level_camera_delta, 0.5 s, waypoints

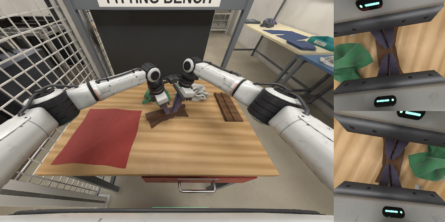R 43 472 426, -24 97 -9, -34 0 94, 6. L 0 471 411, 24 97 8, 33 0 -94, 5. Base. Head 0 49. Camera 1368, 0 75 66, 100 0 0

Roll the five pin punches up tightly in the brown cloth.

R501497500500500500502 L500498499500500500502 B500500500 E500500
